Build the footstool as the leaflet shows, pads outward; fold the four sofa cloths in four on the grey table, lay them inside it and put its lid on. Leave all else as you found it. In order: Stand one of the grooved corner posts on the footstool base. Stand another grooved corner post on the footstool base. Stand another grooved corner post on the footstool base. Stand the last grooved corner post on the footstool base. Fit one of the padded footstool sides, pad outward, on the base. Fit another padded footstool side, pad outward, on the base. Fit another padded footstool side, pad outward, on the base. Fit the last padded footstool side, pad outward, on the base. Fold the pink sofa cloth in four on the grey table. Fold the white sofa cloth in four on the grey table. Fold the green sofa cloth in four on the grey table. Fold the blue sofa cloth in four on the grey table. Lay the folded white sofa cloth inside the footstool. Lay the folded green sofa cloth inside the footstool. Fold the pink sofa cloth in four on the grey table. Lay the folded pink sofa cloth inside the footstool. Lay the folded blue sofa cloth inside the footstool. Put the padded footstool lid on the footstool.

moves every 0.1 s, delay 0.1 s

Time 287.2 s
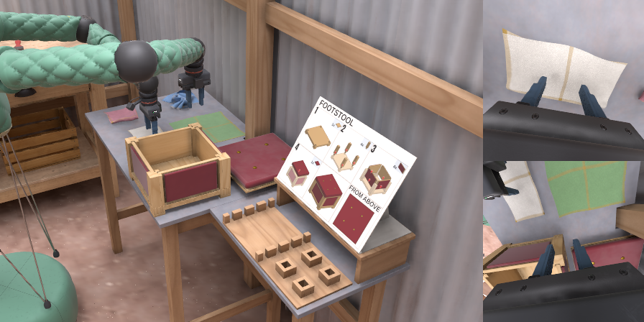C532 R454718708500600500587500549037e423627590 L407763730501600500451500587064e324684823

L498513500
L499505500
L498501499
hold
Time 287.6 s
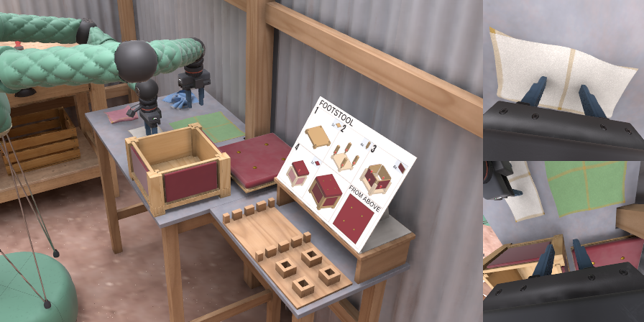C532 R454718708500600500587500549037e423627590 L406767730501600500451500587064e324685823

hold
hold
L499501501
L499504501
L499506500
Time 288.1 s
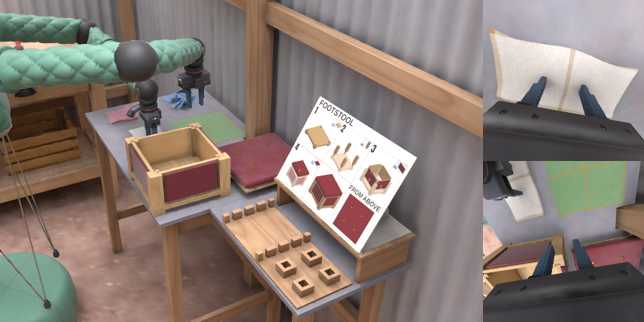C532 R454718708500600500587500549037e423627590 L406768730501600500451500587064e324686823

L499506500
L499507500
R499499500 L499508500499499500500
hold
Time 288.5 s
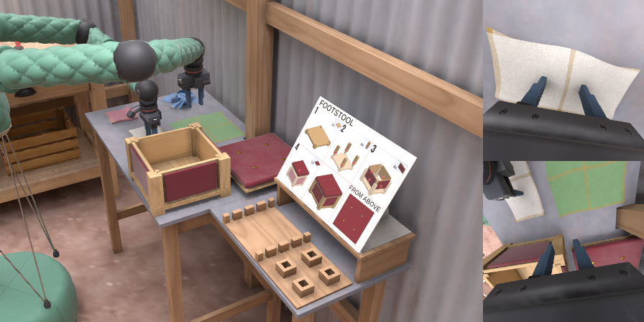C532 R454718708500600500587500549037e423627590 L406768730501600500450500587064e324686822

L499509500
hold
L498509500500500500494
hold
L498508500
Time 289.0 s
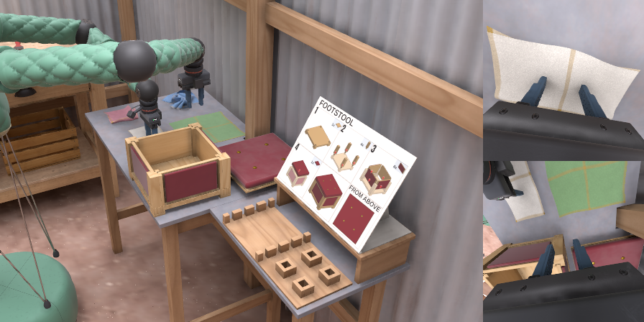C532 R454718708500600500587500549037e423627591 L407768730500600500450500587058e324686822

hold
L498508500500500500495
hold
L498509501500500500494
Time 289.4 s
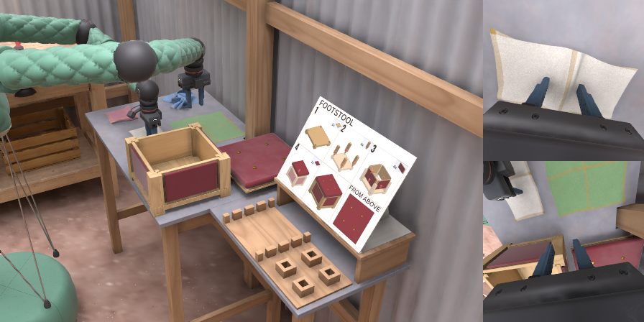C532 R454718708500600500587500549037e423627591 L407768730500600500450500587054e324687822

hold
L498508501500500500494
hold
L497509501500500500495
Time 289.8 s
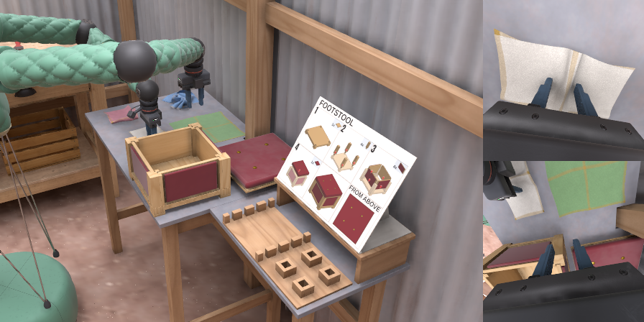C532 R454718708500600500587500549037e423627591 L407768730500600500450500587043e324687822

hold
L497509500500500500494
hold
L498509500500500500495
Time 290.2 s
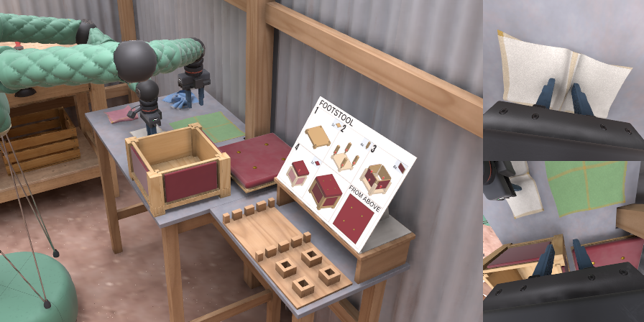C532 R454718708500600500587500549037e423627591 L407768730500600500450500587033e324687822

hold
L497508501499500500494
hold
L497509501500500500495
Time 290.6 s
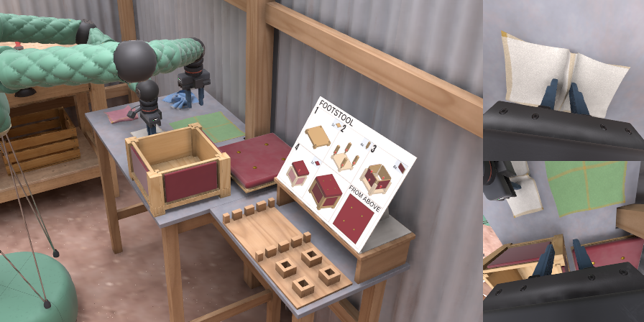C532 R454718708500600500587500549037e423627590 L407768730500600500450501587023e324687822

hold
L498509500500500500494
hold
L498509500500500500494
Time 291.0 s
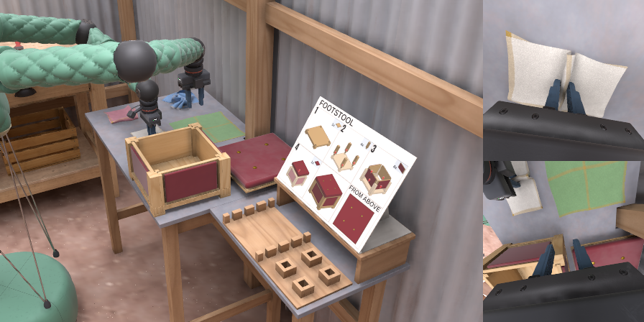C532 R454718708500600500587500549037e423627591 L407768730500600500450500587014e324687822

hold
L497509500500500500494
L497509500500500500494
hold
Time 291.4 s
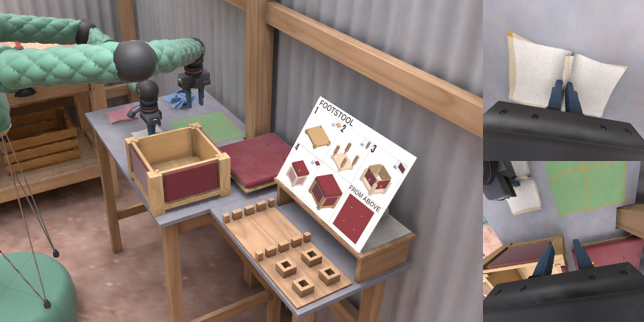C532 R454718708500600500587500549037e423627591 L407768730501600500450500587008e324686822

hold
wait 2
L498500500
hold
L498502500499500500500
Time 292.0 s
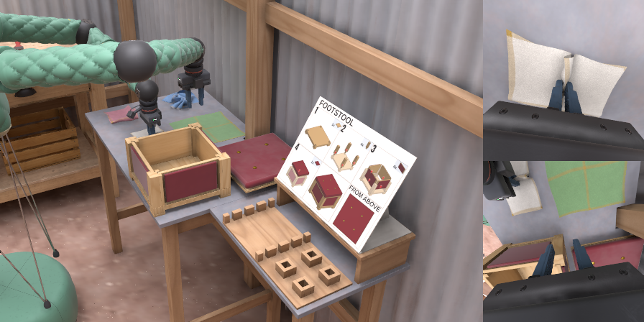C532 R454719708500600500587500549037e423627590 L407768730500600501450500587003e324686822

hold
hold
hold
hold
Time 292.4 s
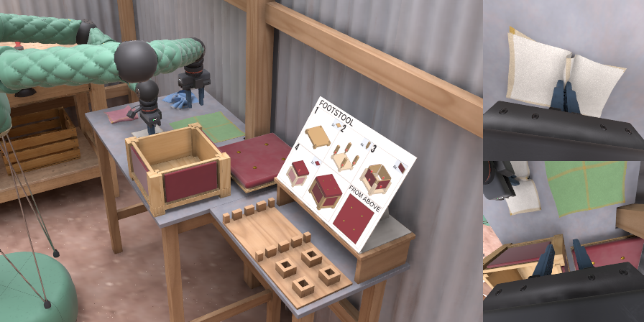C532 R454718708500600500587500549037e423627590 L406768730501600500450500587003e324687823

hold
L499497500
L499492500
L499485500
L498479499
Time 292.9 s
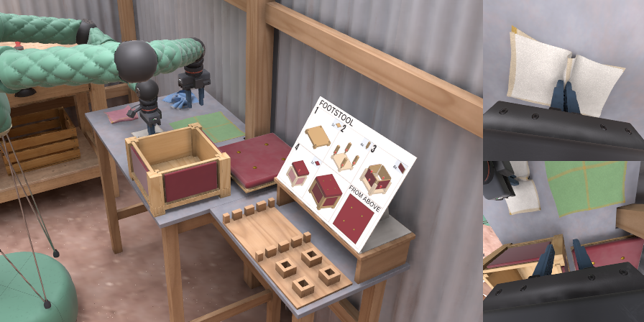C532 R454718708500600500587500549037e423627590 L407766730500600500450500587003e324685823

L498473499
L499470499
L501473497498500500500
L501477493496500499500
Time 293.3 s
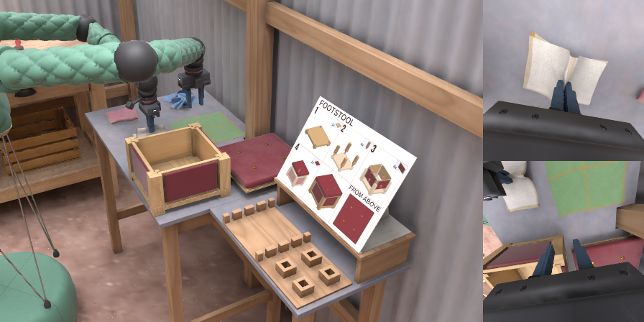C532 R454718708500600500587500549037e423627590 L407755729501600499450501587003e324680824

L501483489494500497500
L502487486492499495500
L502490484490499494500
L503490484490500494500
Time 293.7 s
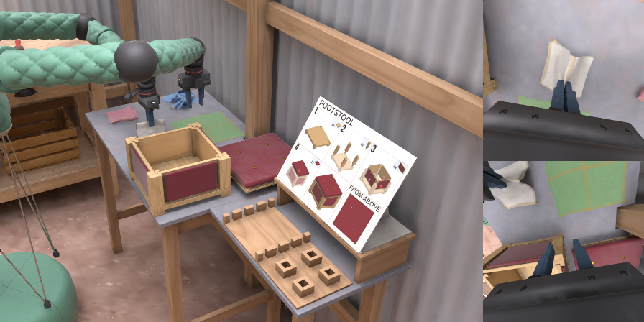C532 R454718708500600500587500549037e423627590 L408749724506599490450512586003e322682826

L503490483490501495500
L503490483490500495500
L502490483490500494500e495512500
L502490484490500494500e495511500
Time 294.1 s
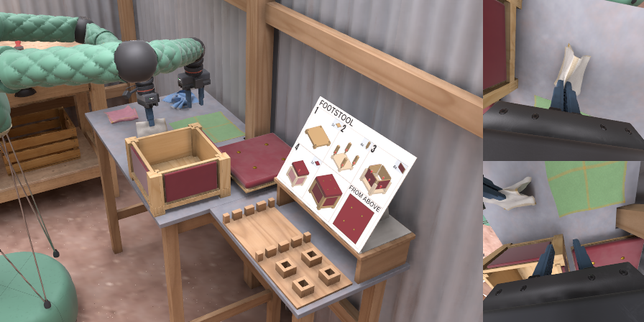C532 R454718708500600500587500549037e423627590 L410745717513596476452528583003e320686826

L503489484490500494500
L502490484490500494500
L502491484490500494500
L503492484490500495500
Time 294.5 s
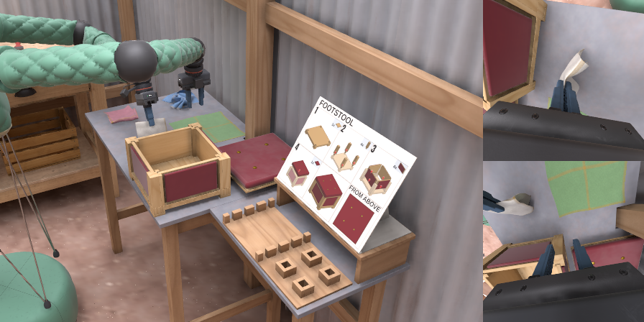C532 R454718708500600500587500549037e423626590 L411741710521590462455543578003e317691827

L502495483490500495500
L502497483490500494500
L502499483489500494500
L501500483490500494500
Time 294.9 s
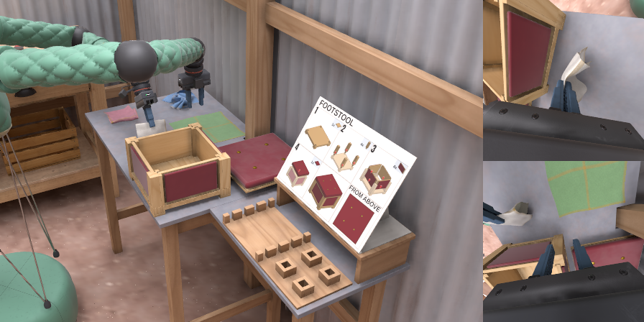C532 R454718708500600500587500549037e423626590 L413740703528582450459558571003e314699826

L501500485491500495500
L501499488493500496500
L500500491494500497500
L500499494496500497500
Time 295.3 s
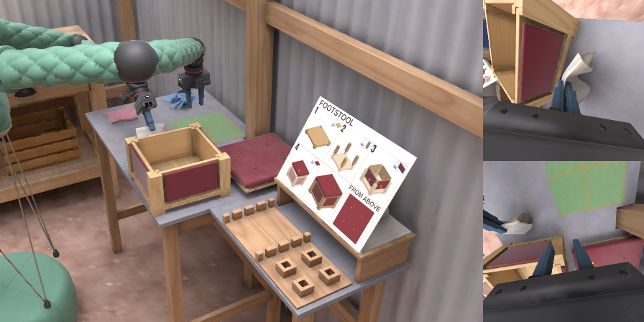C532 R454718708500600500587500549037e423626590 L414740697533573440463568563003e312705824

L499499497
hold
hold
hold
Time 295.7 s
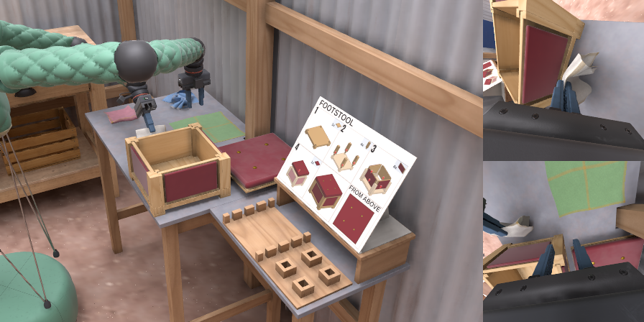C532 R454718708500600500587500549037e423626590 L414740696534571438464570561003e311707824

hold
hold
hold
L497501502
L496503505
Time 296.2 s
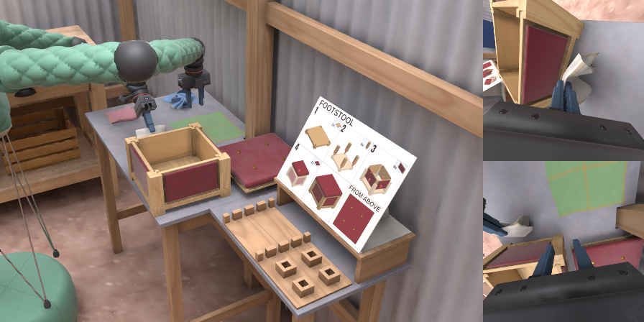C532 R454718708500600500587500549037e423626590 L414741696534571438464570561003e311707824

L494507509499500500500e493502505
L492509512
L491510514
L491510514
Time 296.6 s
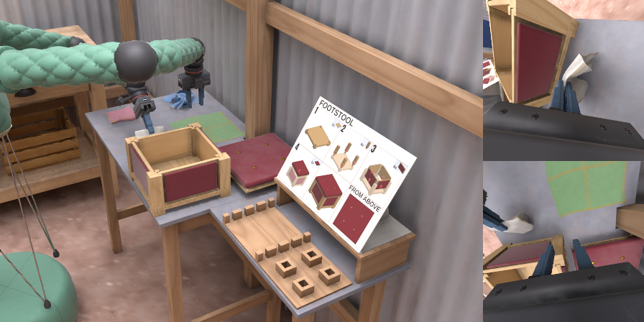C532 R454718708500600500587500549037e423627590 L412744700534570438464571561003e306708827

L491511513
L491511513
L491511514
L491510514
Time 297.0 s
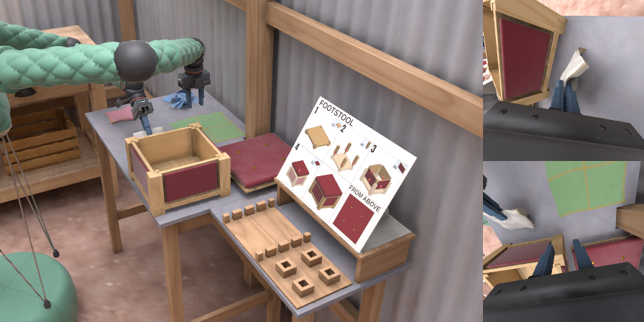C532 R454718708500600500587500549037e423627590 L408749705534570438464571561003e300709830

L491510513
L491511512
L491512512
L492512513
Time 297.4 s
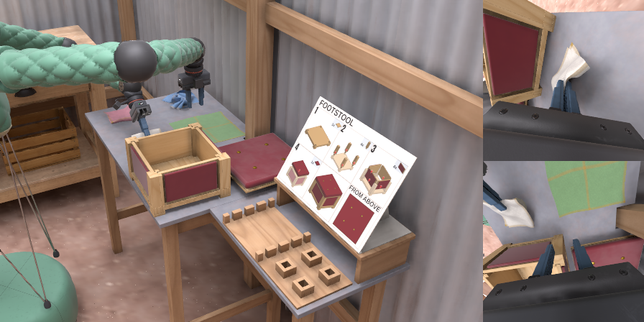C532 R454718708500600500587500549037e423627590 L405755711534570438464571561003e294711833

L492512513e491502504
L492512512e491501504
L492512513
L492512512
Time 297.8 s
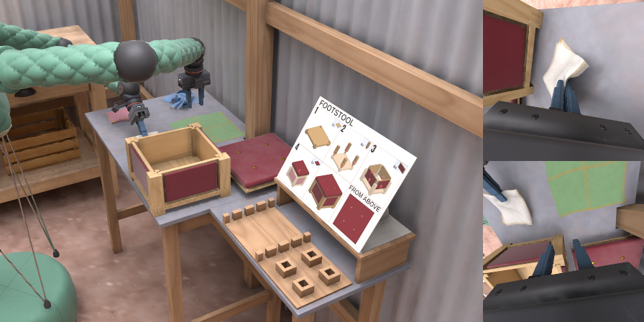C532 R454718708500600500587500549037e423627590 L402760716534570438464571561003e289712835

L493509509
L495505507
L498502504
L499500501
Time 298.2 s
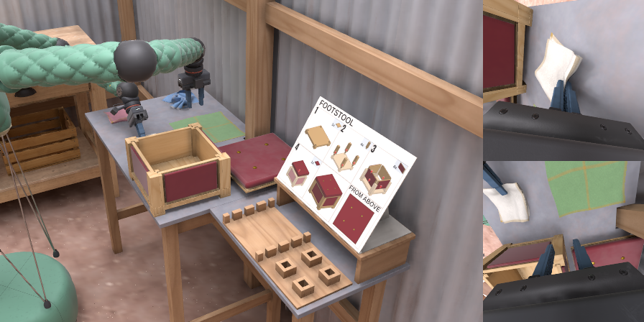C532 R454718708500600500587500549037e423627590 L400764720534570438464571561003e286713836

hold
hold
L498498500500500500515
hold
hold
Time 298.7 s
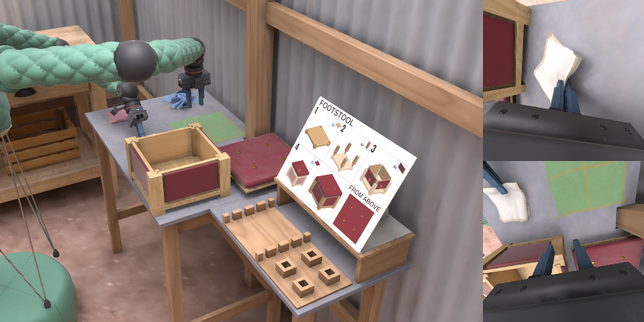C532 R454718708500600500587500549037e423627590 L400764720534571438464571561011e286713836

hold
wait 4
L498497502
L497494504
L495491507
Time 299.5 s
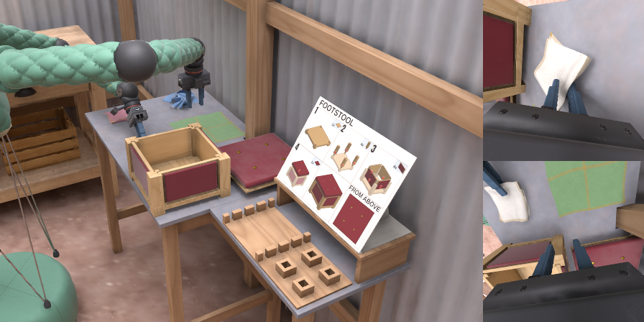C532 R454718708500600500587500549037e423627590 L400764721534571438464571561018e285712837

L494488509
L493484511
L492481512
L493484510
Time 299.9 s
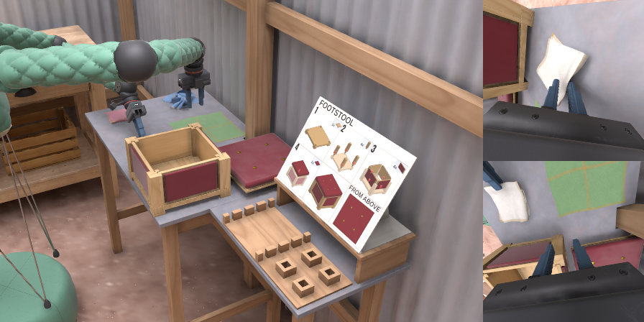C532 R454718708500600500587500549037e423627590 L398759725534571438464571561018e282709840

L495492505500500500500
hold
hold
hold
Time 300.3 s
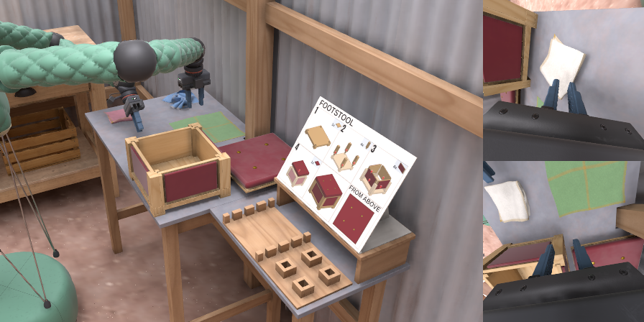C532 R454718708500600500587500549037e423627590 L397756727534571438464571561018e281708841

R499499502 L500496503501499501500
R500500503 L500494506502498503505
R502501505 L501491510504496505500
R504502507501500500500 L502489514506495506510
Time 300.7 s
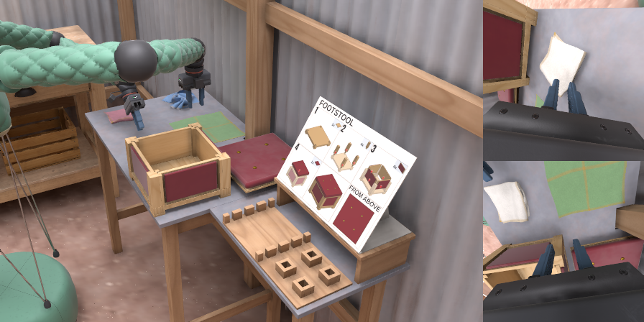C532 R455719709500600500587500549037e423627591 L397754729533574441459567562023e282705842

R505503510 L503485518508494509500e516479503
R506504511 L504483521509493511506e518476503
R506505512 L504482523509492511500e519474502
R506506512 L505482524509492512500
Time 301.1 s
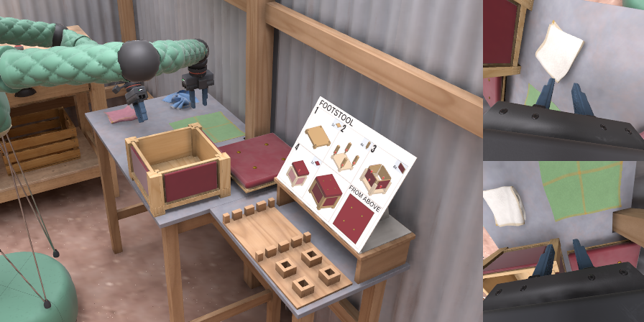C532 R458722713500600500587500549037e424629596 L399748738527584454444553564034e288695844

R505506513 L508484523509490511500
R505506513 L512489518507488509500
R505507513 L517494515505485508500
R505507512 L520497513503484506503
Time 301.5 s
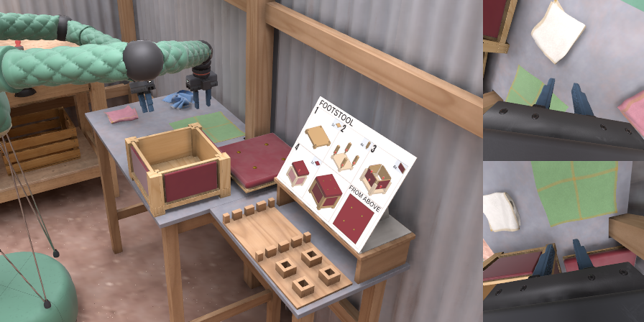C532 R461725719500600500587500549037e426631602 L405743746521592467426537557034e295687843

R504507512e504507523 L521499513503484506500
R504506512 L521499512503484506500
R505506512 L521498512503483505500
R504507513 L520498512503483505500
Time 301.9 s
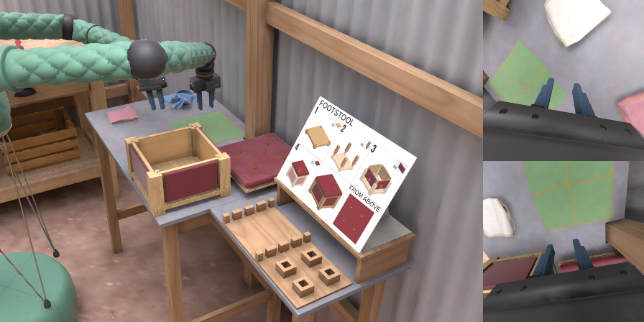C532 R464729724500600500587500549037e427633608 L415744751520595476412528538037e302686840

R504507513 L521498513503483505500
R504507513 L521499513503484506500
R505507513 L521499512503484506500
R504508512 L521498512503483505500
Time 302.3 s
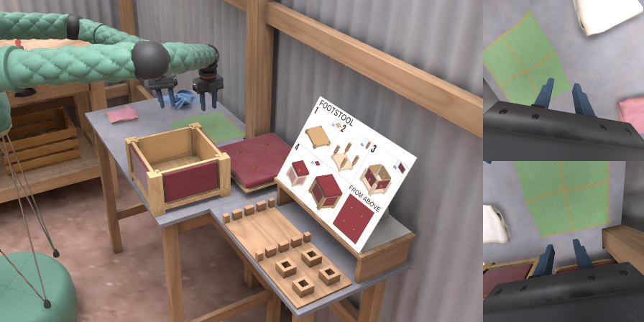C532 R466733730500600500587500549037e428636615 L424744757516597484403518516037e310684835

R503509511 L521498513504483505500e524494484
R502509510 L520498512504484506500
R502509509e502511524 L520497512503483506500
R501510509 L520498512503483505500
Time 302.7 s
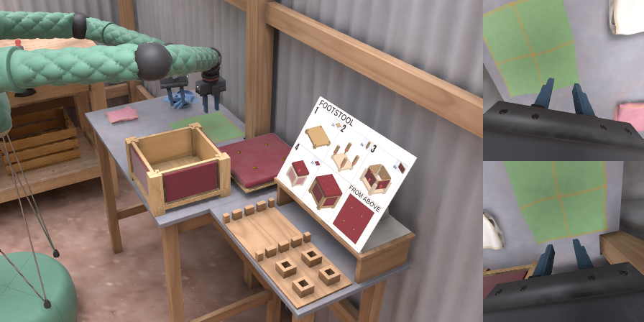C532 R468737734500600500587500549037e428638620 L434744762510599492401509492037e318680830

R500511508 L520498513503483505500
R499514507 L520499512503484505500
R500512506 L520499511503485505500
R500512506 L520501509503485505500
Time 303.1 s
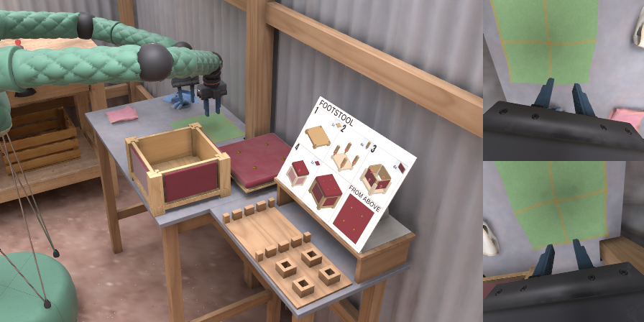C532 R469743737500600500587500549037e429642624 L443744767503600498405502469037e326679823

R499510505 L519504506502487503500
R498508504 L517507503501489501500
R499504503 L513508501500492500500
R499503502 L510507500500495500500
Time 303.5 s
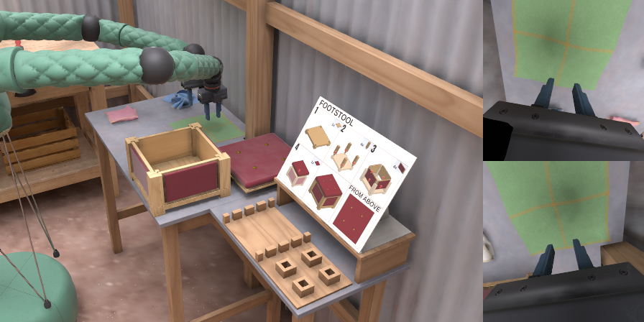C532 R469748739500600500587500549037e429645627 L451747769500600499412499453037e333679816

hold
R498499500 L500500500
hold
hold
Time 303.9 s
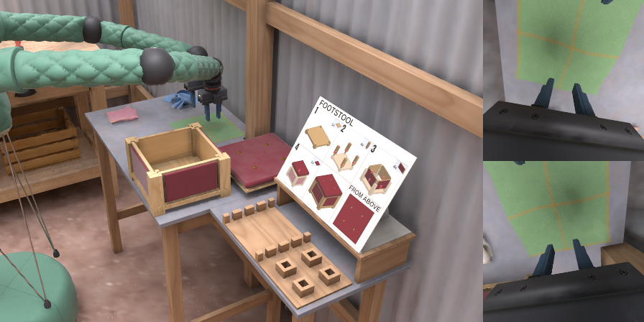C532 R469748739500600500587500549037e429645627 L452748769500600500412499452037e334680814

R499504500e500509514 L499503500
R499510500e500512515 L499510500
R498518500e500518515 L499519501
R498525500e499523516 L499525501500500499500e506511489
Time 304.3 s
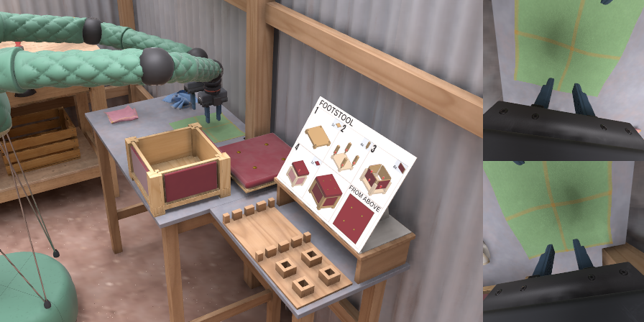C532 R469753739500600500587500549037e429647628 L453753769500600500412500452037e334682813

R498529500500501500500e499526517 L498528501e506517487
R499525501500501500500e499525517 L499525501
R498520499e499523515 L498522500
R499513499e499518514 L498514501
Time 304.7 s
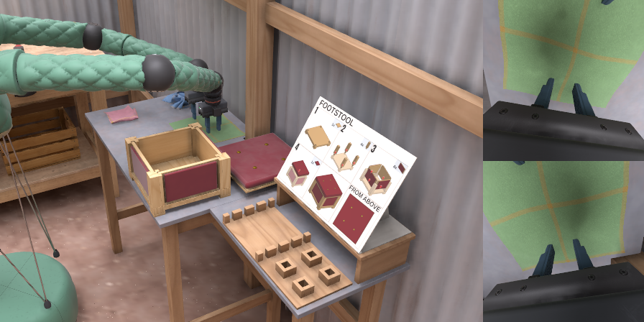C532 R469765739499600500588501548037e428653631 L452765769500600500412500452037e334688811

R499505500 L498504501501500499500
R498502500
L499498500
hold
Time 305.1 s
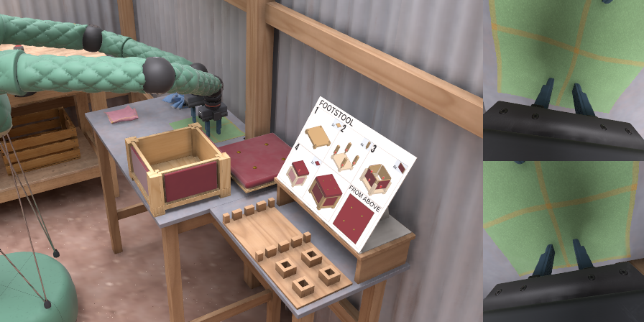C532 R469767739500600500588500548037e428654631 L452767769501600501412501452037e334688811

hold
R499499500 L498500500
R499501500 L498501500
R498501500 L499501501
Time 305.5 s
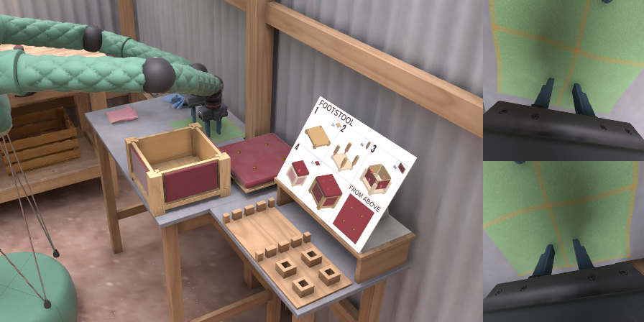C532 R469767739500600500588500548037e428655631 L452767769501600501412501452037e334689811

R498501500 L499501501
R499501500 L498502500
R499502500 L498502500
R499502500500500500497 L499502500
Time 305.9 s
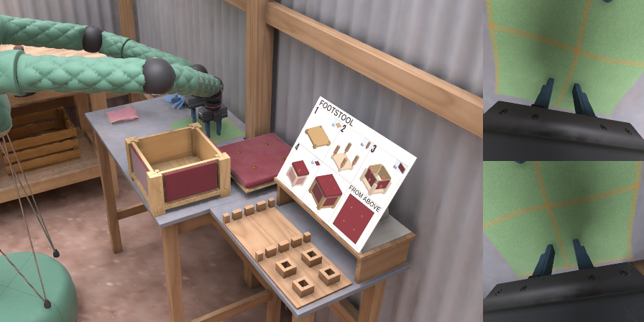C532 R469768739500600500588500548037e428655632 L452768769501600501412501452037e334689811

R499502500500500500492 L499503500500500500493
hold
L499502500
hold
